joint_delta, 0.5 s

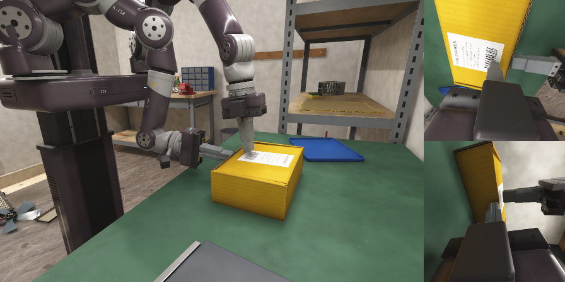R joints -38 58 53 84 30 -95 -83, 464 -13 923, 98 14 -15, 14 3 99, 0. L joints -24 41 32 70 -6 30 -65, 512 1 952, 15 -1 -99, -99 6 -15, 0. Torso joints 808. Base. Camera 664 -504 1126, -43 86 -29, 90 44 -2

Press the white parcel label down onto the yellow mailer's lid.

R499500500500500500500500 L497715354260500643492501 B500500500
